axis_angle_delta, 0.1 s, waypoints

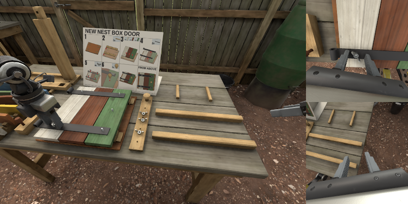R 459 -295 161, 53 31 -79, 50 -86 -1, 44. L 342 431 63, 0 0 -100, -9 -100 0, 44. Base. Head 12 42. Camera 122 18 435, 73 16 -67, 21 -98 0

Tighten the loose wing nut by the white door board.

right position: 0.0 -0.1 0.0; rotation: -0.08 0.01 1.00 0.7
left position: 0.0 -0.1 0.0; rotation: 0.47 -0.15 0.87 0.2
base: 0.0 0.0 0.0
head: -0.4 -0.6
